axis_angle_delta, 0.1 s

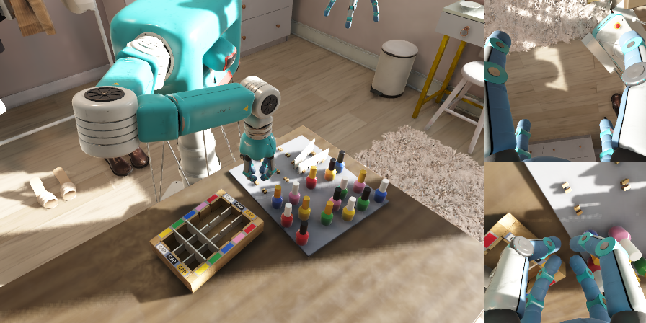R 353 -342 102, 2 0 -100, 94 -35 2, 18, tips 0 -15 123, 16 0 123, 0 16 124, -16 0 123. L 476 193 302, 0 0 -100, 0 -100 0, 126, tips 0 73 123, 73 0 123, 0 -73 123, -73 0 123. Base. Camera 518 -907 692, -25 69 -68, 94 33 -1

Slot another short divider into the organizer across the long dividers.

right position: 2.6 6.0 0.0; rotation: 0.02 0.02 -1.00 12.8; gripper: 1.7; thumb: 0.0 0.0 0.0; index: 0.0 0.0 0.0; middle: 0.0 0.0 0.0; ring: 0.0 0.0 0.0
left position: 0.0 0.0 0.0
base: 0.0 0.0 0.0
